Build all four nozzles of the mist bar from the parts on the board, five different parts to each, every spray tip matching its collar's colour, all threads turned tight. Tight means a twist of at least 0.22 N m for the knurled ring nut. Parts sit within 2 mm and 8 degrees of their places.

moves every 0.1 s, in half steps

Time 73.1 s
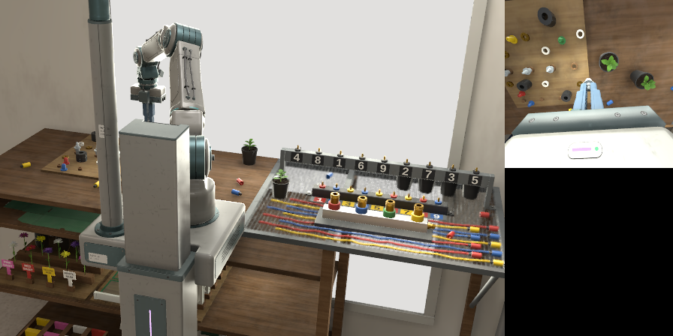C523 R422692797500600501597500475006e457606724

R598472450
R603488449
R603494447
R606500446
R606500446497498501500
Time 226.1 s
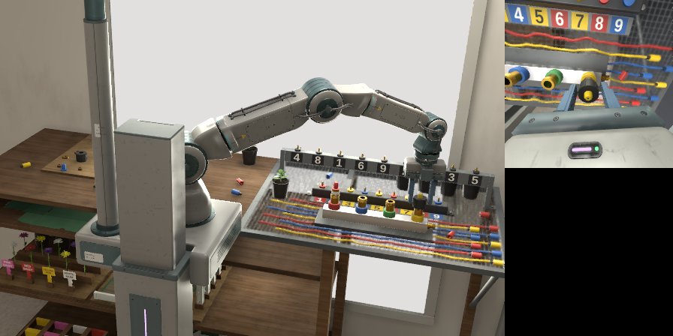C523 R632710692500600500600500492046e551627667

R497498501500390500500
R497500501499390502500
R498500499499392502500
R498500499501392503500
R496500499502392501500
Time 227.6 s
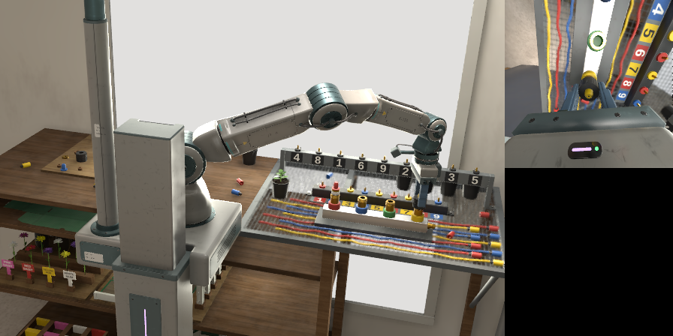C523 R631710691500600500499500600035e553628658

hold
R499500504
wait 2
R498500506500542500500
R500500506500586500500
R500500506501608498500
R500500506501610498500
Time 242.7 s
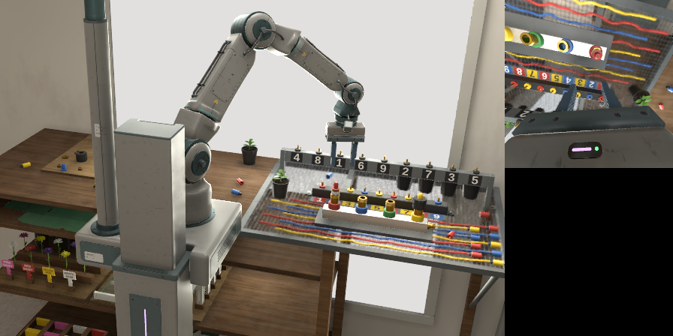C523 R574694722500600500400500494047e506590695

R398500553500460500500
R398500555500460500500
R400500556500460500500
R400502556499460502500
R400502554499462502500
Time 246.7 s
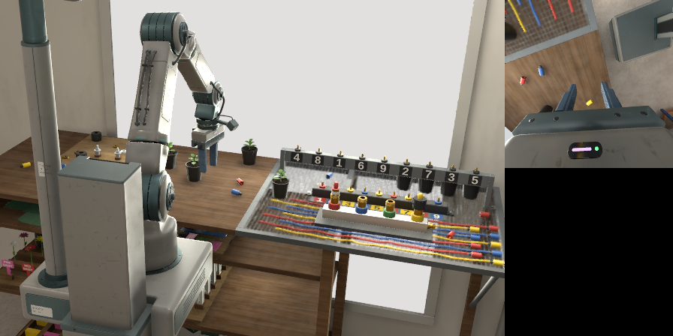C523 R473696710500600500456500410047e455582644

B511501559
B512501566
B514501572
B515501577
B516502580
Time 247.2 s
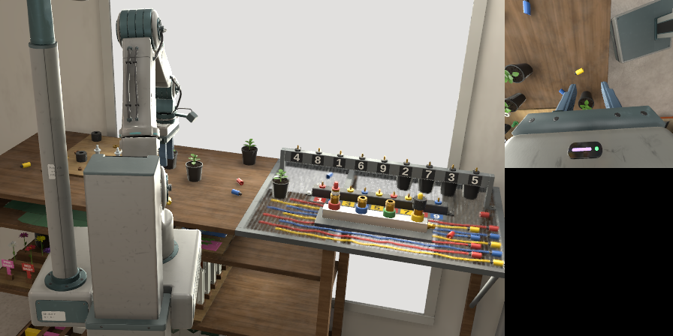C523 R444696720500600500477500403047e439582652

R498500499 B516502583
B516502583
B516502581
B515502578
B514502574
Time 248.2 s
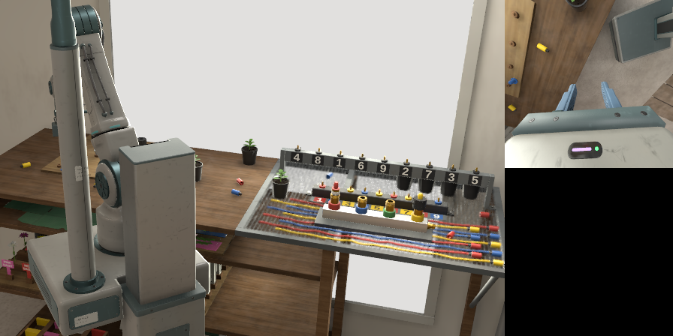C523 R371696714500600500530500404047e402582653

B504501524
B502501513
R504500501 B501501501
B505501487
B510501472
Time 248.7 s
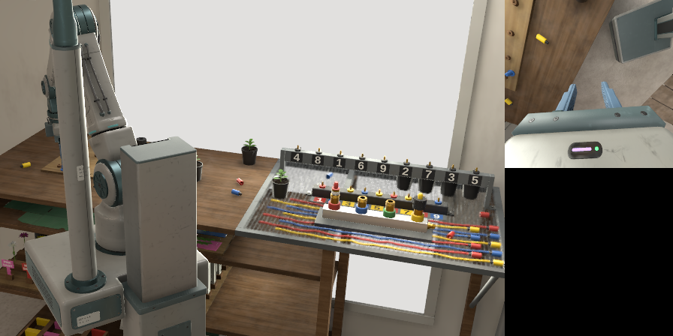C523 R368695714500600501532501405047e399582654

B516500455
R501502503 B520500441
B524499430
R504500501 B527499422
R501500503500502500500 B529498415
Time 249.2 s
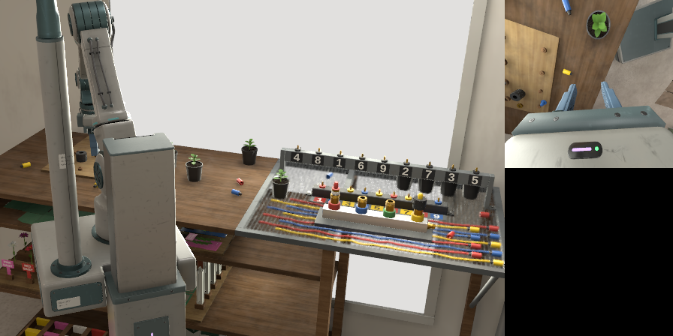C523 R389696738500600501511501401047e406582670

R501500503 B529498413
B528498415
B526498422
B524498430
B520498441
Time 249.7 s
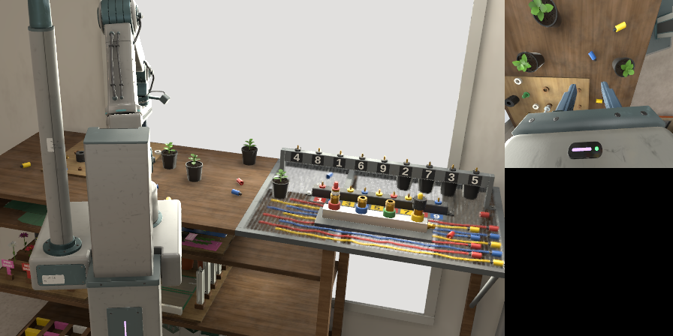C523 R421696759501600500484500401047e419582689

B515499456
R499500497 B510499472
R497498497
R494500498500498500500
hold
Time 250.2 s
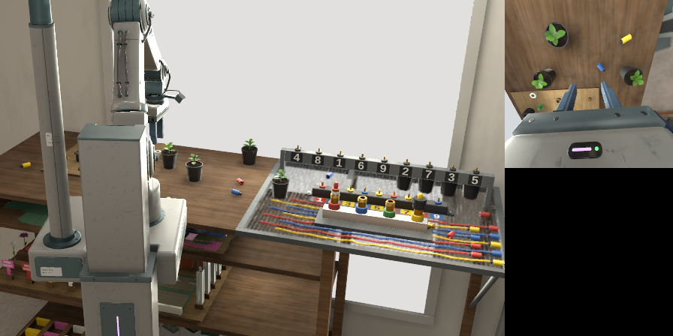C523 R430696762500600500477500403047e425582695

hold
R502500501
hold
hold
B500500499
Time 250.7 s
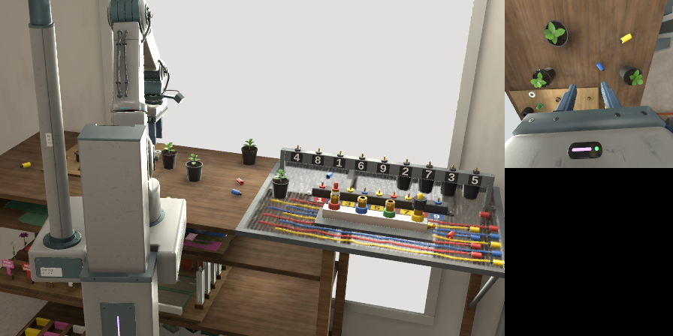C523 R430696762500600500478500402047e425582695

B504500489
B510500472
B516499453
R505502504 B520499439
B523499435
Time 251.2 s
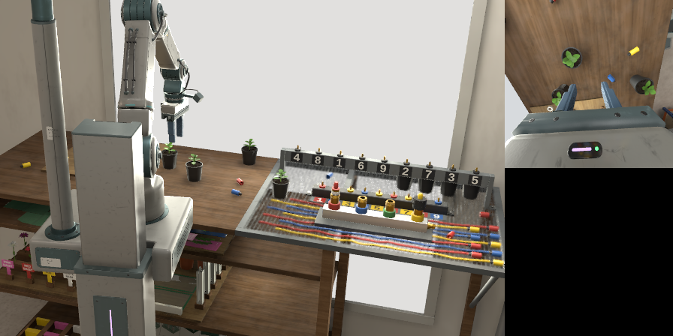C523 R449696768501600500465500406047e433582701

R503500499 B522499438
B519499447
B513499463
R496498499 B506500484
hold
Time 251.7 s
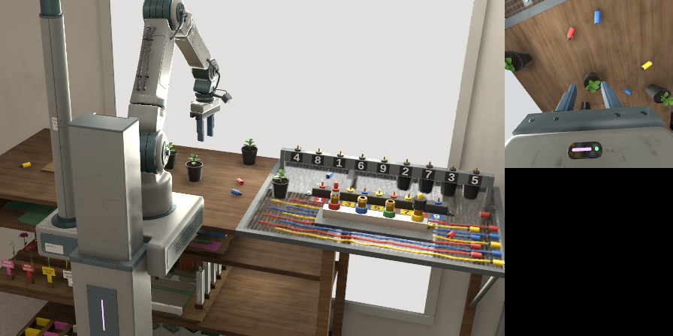C523 R469696772500600500452500412047e446582708

hold
hold
hold
hold
hold
R485500507500492500475
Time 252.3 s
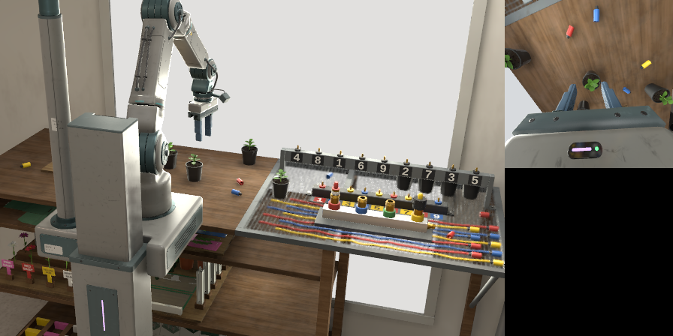C523 R468696772501600500452500412047e445582708

R464502516499484502500
R437502530499478502500
R419502540500476500500
R406504544500474500500
R404504545500474500500
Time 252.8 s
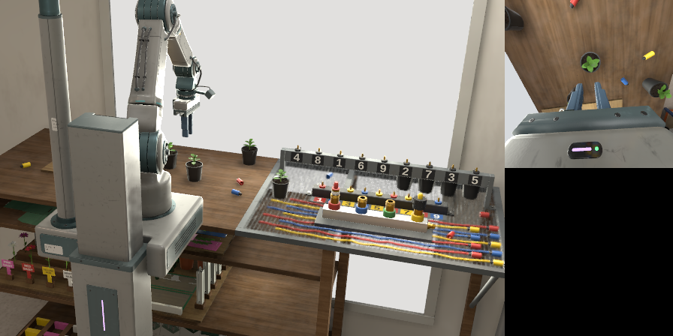C523 R451696780500600500470500405022e440584712

R404504545500472500500
R404502545500472500500
R404504545502470501500
R404504545502470501500
R404504545500470500500
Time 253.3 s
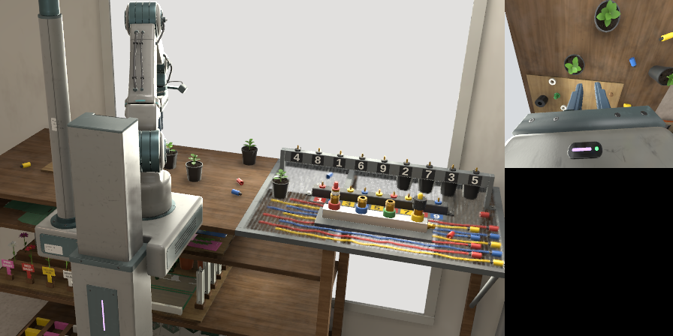C523 R426697791500600500496500400022e430590718

R404504545500470500500
R406508546500472500500
R406514544500472500500
R407526542500472500500
R412538539502474501500
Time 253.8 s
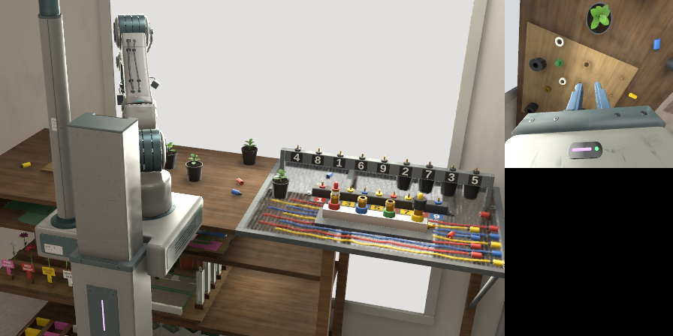C523 R401700803501600500522499402022e420601728

R427556534501476503500
R443568526499478502500
R468566516500480500500
R485548507502484501500
R497524501502490501500
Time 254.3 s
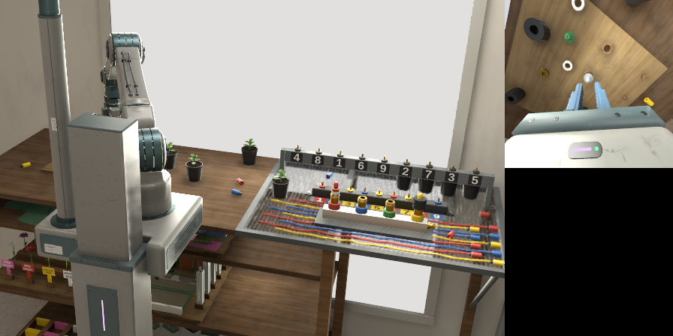C523 R388715809500600500540500408022e413615736

hold
hold
hold
R500516500
R500534500
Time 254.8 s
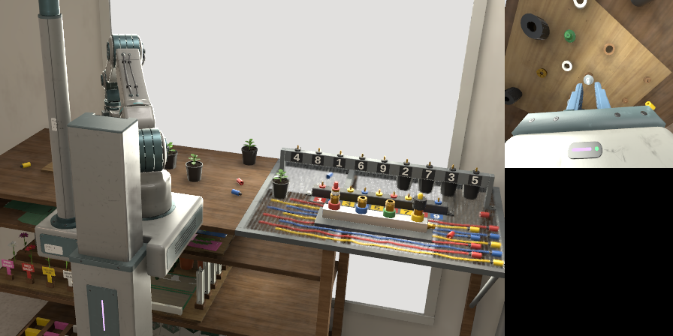C523 R388717809500600500542500409022e413616736

R500540500e504520512
R502530501
R502516501
hold
hold
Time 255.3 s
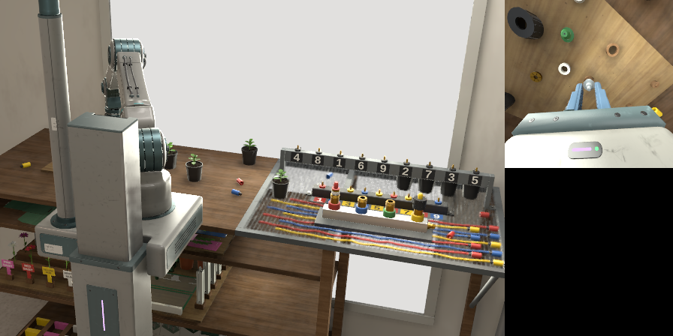C523 R388724809500600500542500409022e414620738

hold
R501498498500500500478
hold
hold
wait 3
R500486500
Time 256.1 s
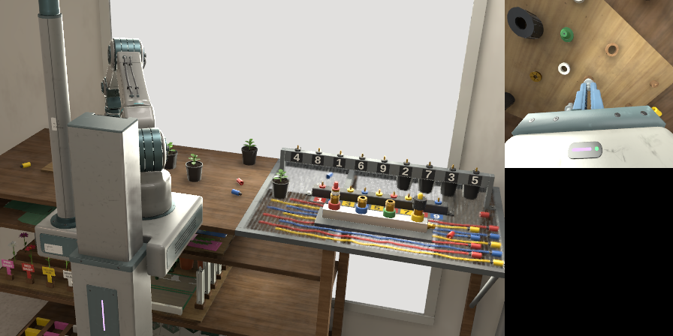C523 R388723808500600500542500409006e414620738

R502468501
R502438501500498500500
R505414498500496500500
R518398492500494500500
R534396483500492500500
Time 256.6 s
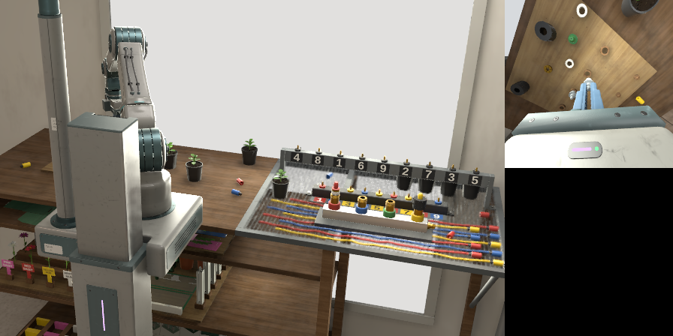C523 R391704807500600501545500411006e416610733

R556406472498492499500
R574424464498490499500
R590450455500490500500
R600470450500490500500
R603486447498490499500
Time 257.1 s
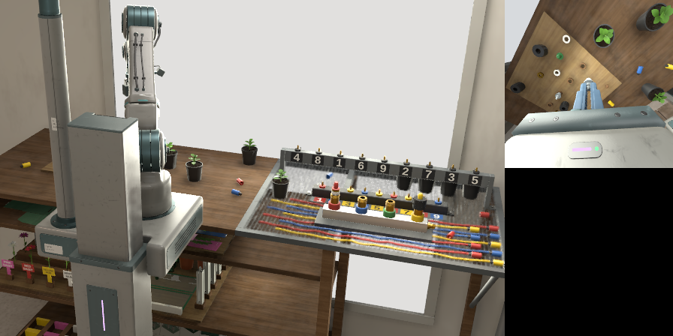C523 R412689797500600501552501415006e428593721

R603496447497490501500
R603500447497488501500
R606500446500488500500
R604498445500490500500
R603498447498490499500
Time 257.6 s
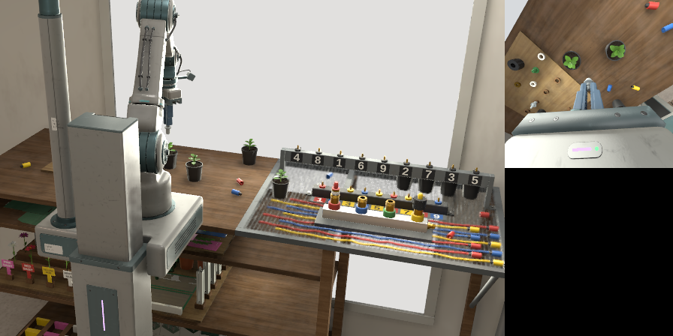C523 R440689783499600500561501420006e441583710

R603500447498488499500
R605500448500488500500
R604500445500488500500
R603498447500488500500
R603500447498488499500
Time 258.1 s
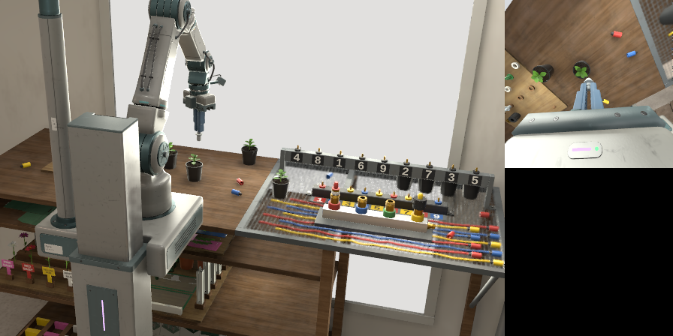C523 R467689769499600501569501428006e451579701

R605500448498488499500
R606500446500488500500e543496471
R604500445500488500500e543498471
R604500445500488500500
R603500449498488499500
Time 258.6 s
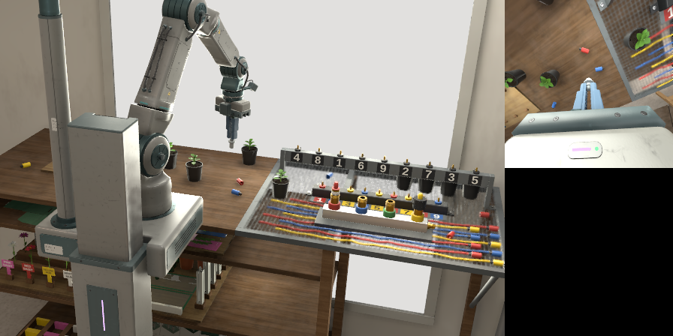C523 R494689755499600500577501436006e462578694

R603500449498488499500
R603500447500488500500
R604500445500488500500
R606500446501488498500
R603500447500488500500
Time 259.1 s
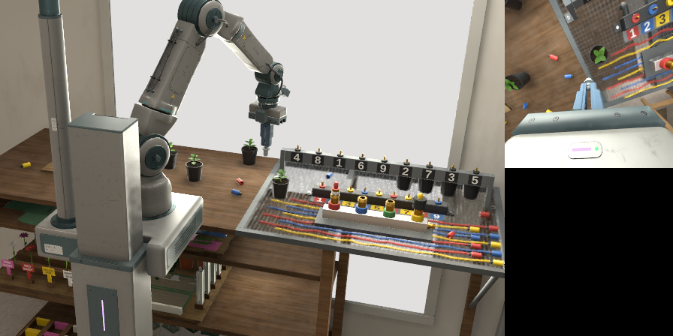C523 R522689742500600500583500445006e473580690

R603500447500488500500
R603500447500488500500
R603500447501488498500
R603500447499488497500
R603502447498488499500
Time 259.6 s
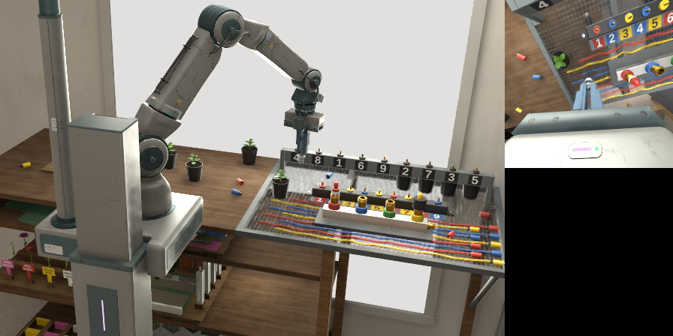C523 R546689729500600500589500454006e486585686

R605502448500488500500
R605500448500490500500
R604500445500490500500
R603500447500490500500
R603502447501490498500
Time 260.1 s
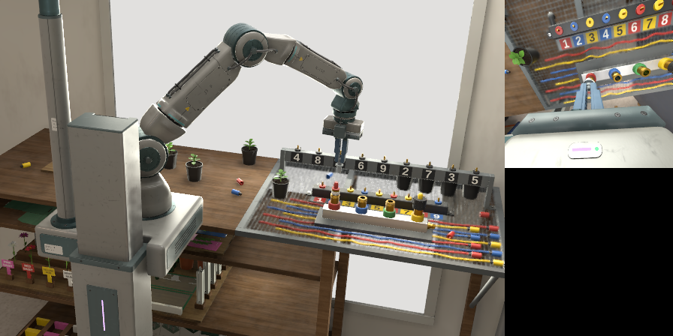C523 R574689716499600500593501463006e502596681

R603502447501490498500
R603500447500490500500
R603502447500490500500
R598508450501492498500
R592512456499492497500
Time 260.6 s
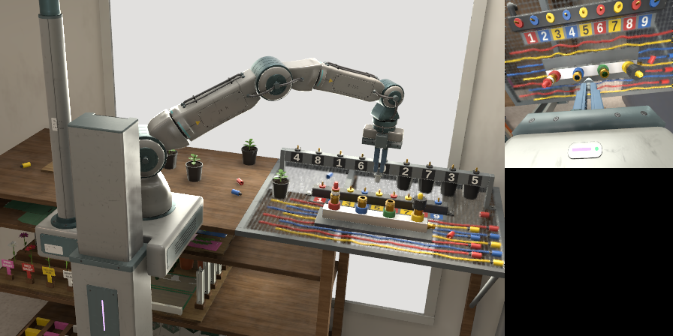C523 R603690701499600500596501472006e519616676

R568522466499492497500
R542534480500494500500
R519524490500496500500
R505510498
hold
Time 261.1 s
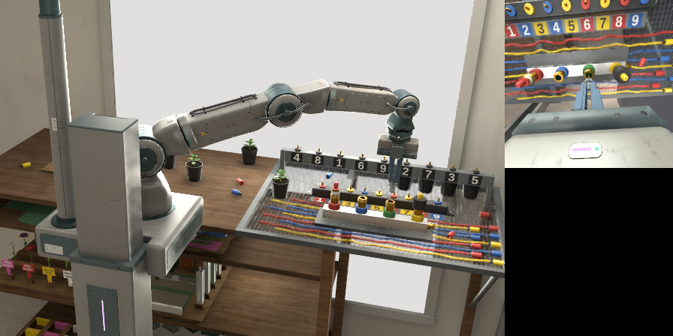C523 R611695697500600500597500476006e526634675

hold
hold
hold
R501514503
R501530503
R502540501
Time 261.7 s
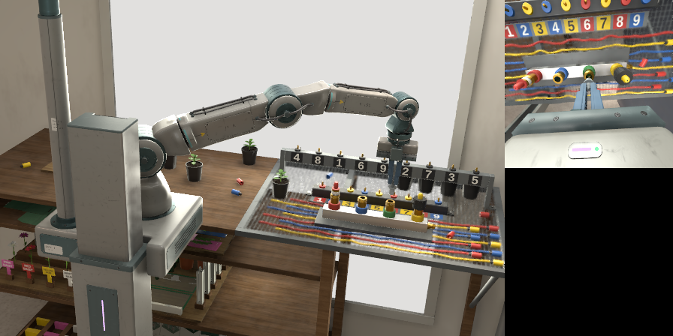C523 R611698697500600500597500476006e527635676

R500538500
R500534500
R500530500
R500526500
R500522500
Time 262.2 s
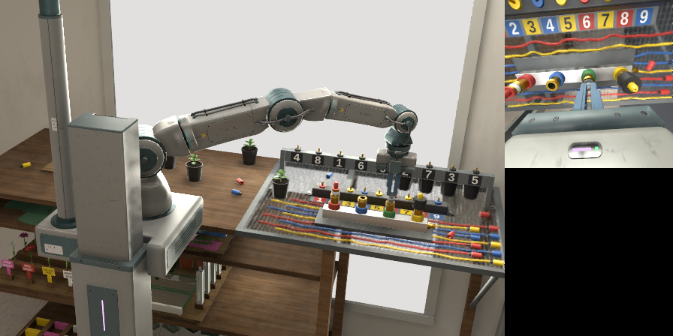C523 R612706697500600500597500476007e527638676

R500514500
hold
hold
R500500500
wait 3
R500500500500500500515
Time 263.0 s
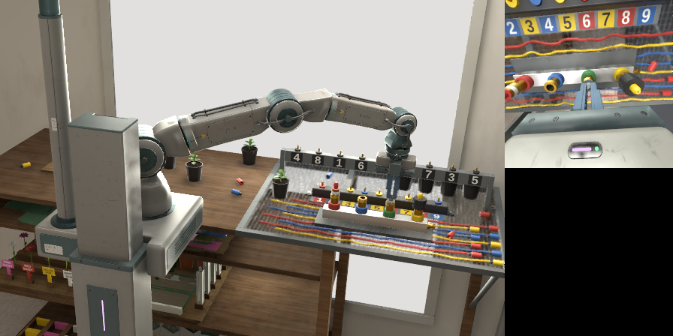C523 R612708697500600500597500476007e527638676

hold
hold
hold
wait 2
R499482502
R493462506
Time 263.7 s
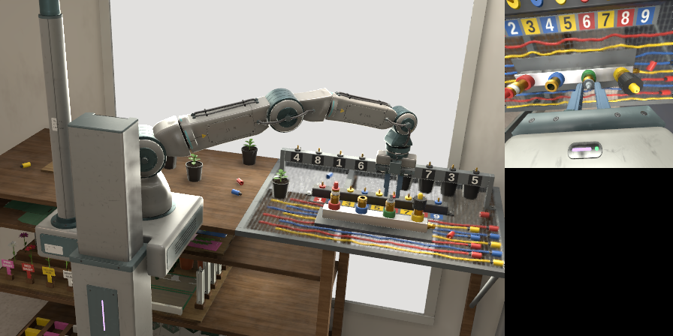C523 R612706697500600500597500476022e527638676

R468450522
R439454541
R419468557
R408486561500498500512
R406498563
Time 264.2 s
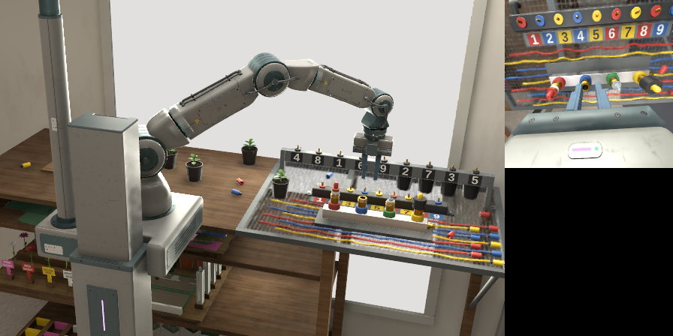C523 R596698708500600500597500476024e517615679

R406498563500500500500
R406498563
R406500563
R408500563
R408500563
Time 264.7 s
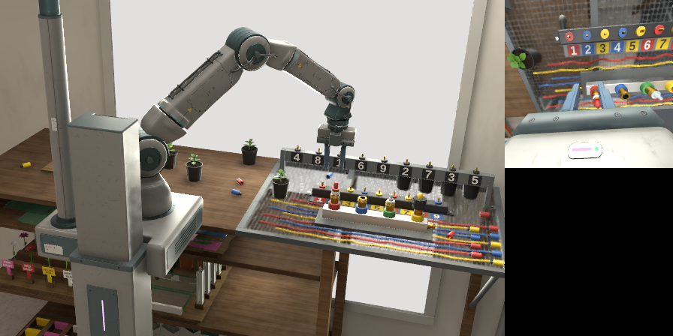C523 R569698726500600500597500476034e503600686

R408498563
R406498563
R405500564
R407500565
R408500563
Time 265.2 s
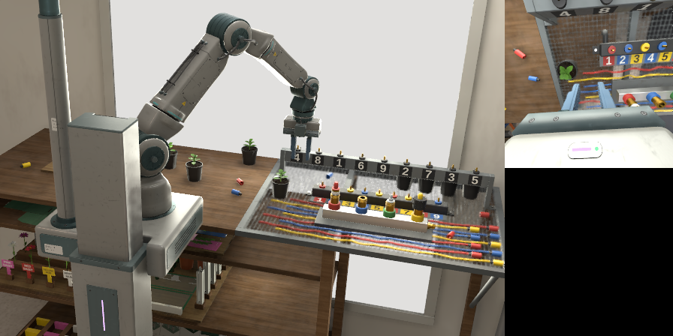C523 R544698742500600500597500476034e491592694

R408498563
R406500563
R408500563
R408500563
R408500563
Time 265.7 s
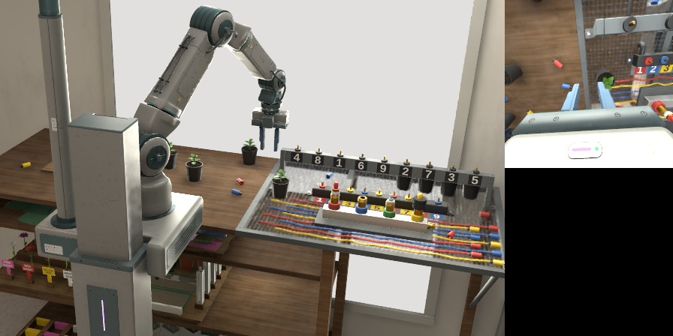C523 R522698757500600500597500476034e479589701

R406500563
R408500563
R408498563
R407500565
R405500564
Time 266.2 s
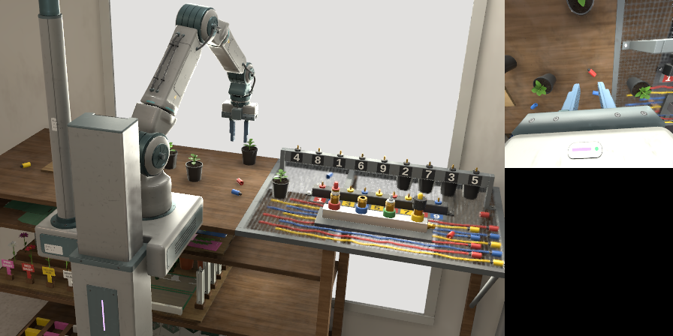C523 R495698775500600499597500476034e468589709

R406500563501500498500
R408500563
R408500563
R408500563
R408500563
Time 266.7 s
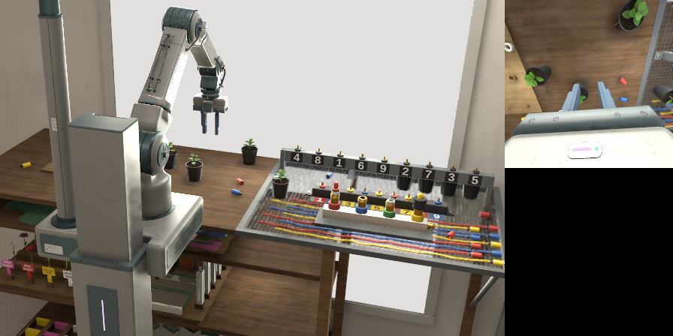C523 R470698792500600500597499476034e457593718

R407500565
R406502563
R406502563
R408502563
R408506563
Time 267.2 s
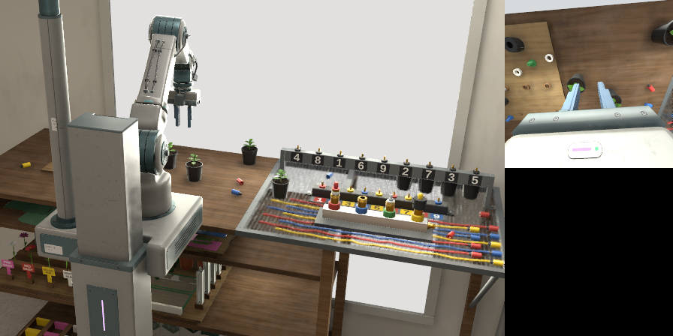C523 R446698808500600499597500476034e446601729

R408514561
R411528560
R417544556502500501500
R431566547
R449580534
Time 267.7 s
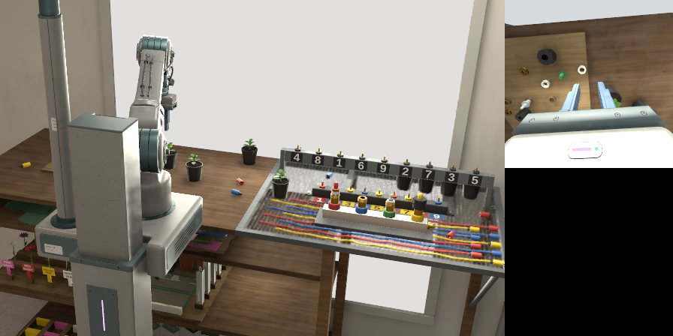C523 R424710822500600499597500476034e434618740

R473574520
R490554509
R499528502
hold
hold
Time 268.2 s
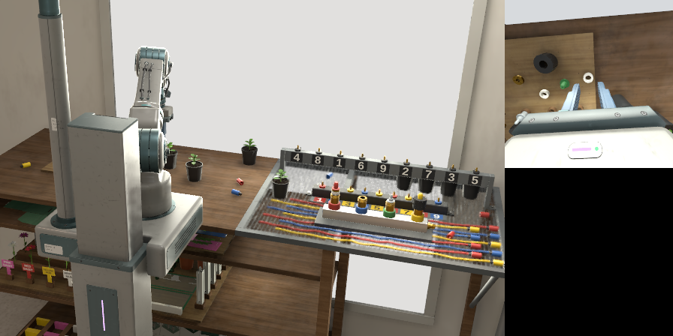C523 R422720824500600500597500476034e432627744

hold
R499512502
R499530502
R499546502
R499552502
R499542502
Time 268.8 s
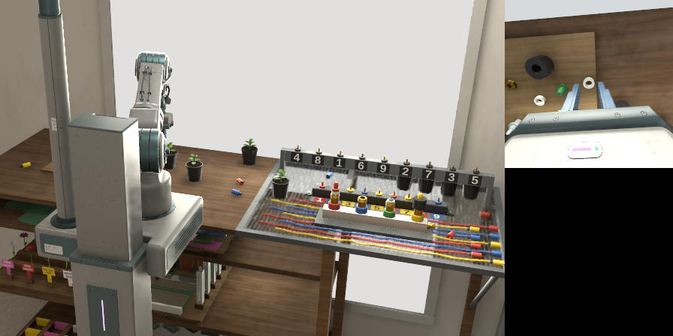C523 R422728825500600500597500476034e432632746

R500528500
R500512500
hold
hold
hold
R500500500500500500484
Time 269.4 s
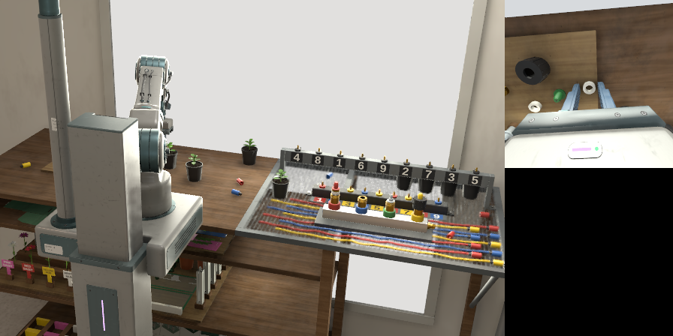C523 R422732825500600500597500476034e431635747

hold
hold
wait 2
R501500498500500500493
R501500498500500500504
hold
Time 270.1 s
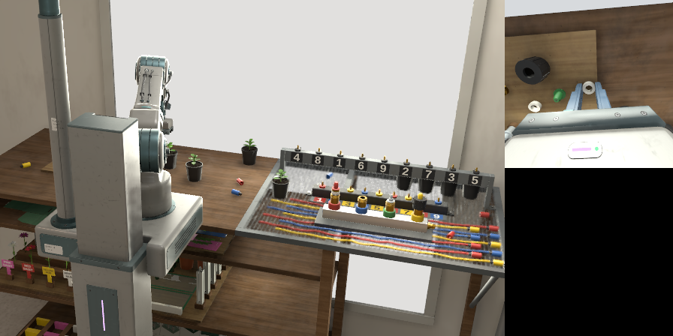C523 R422732825500600500597500476023e431634747

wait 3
R502486501
R502468501
R500440500
R503420499
R511402493e516440476
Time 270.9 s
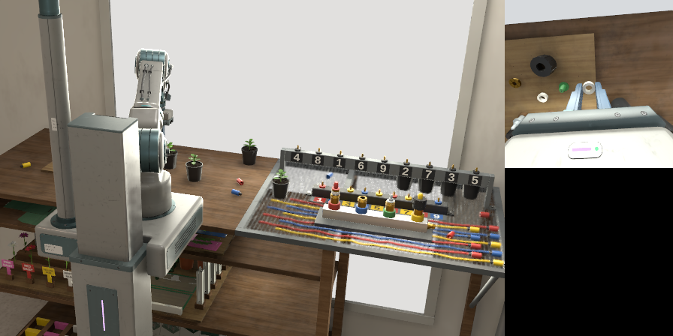C523 R422723825500600500597500476023e432628745

R525398484
R546406470
R564424456
R578446446
R587466441
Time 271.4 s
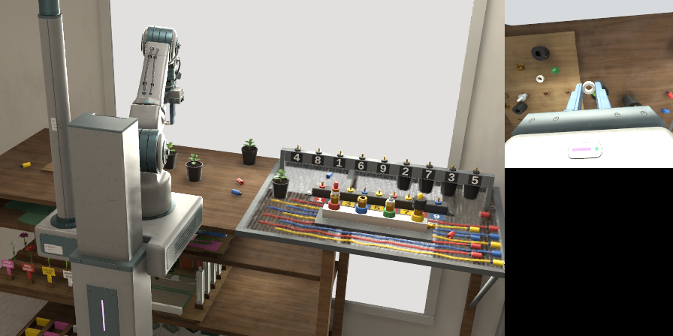C523 R432700818500600500597500476023e440608735

R592484439
R595494436
R595498436
R595500436
R592500437
